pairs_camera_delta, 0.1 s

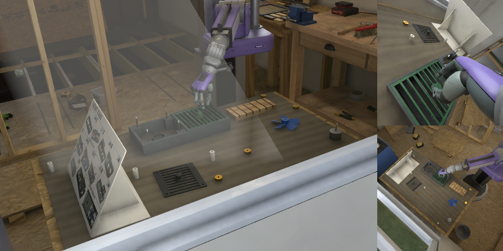R 68 -89 1718, 8 88 46, -68 39 -62, 22, tips 15 28 121, 24 67 123, 6 64 122, -8 28 65, -17 30 57. Base. Camera 870, -7 -88 -48

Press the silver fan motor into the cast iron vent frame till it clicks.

position x=+51 y=-1 z=-19 rotation rx=+0.2 ry=-0.2 rz=-0.2 grip=+21 thumb thumb_x=+0 thumb_y=-12 thumb_z=+0 index index_x=+0 index_y=+12 index_z=+0 middle middle_x=+0 middle_y=+14 middle_z=+0 ring ring_x=-1 ring_y=+2 ring_z=+9 little little_x=+0 little_y=+0 little_z=+6 | base forward=+0 left=+0 turn_left=+0.0
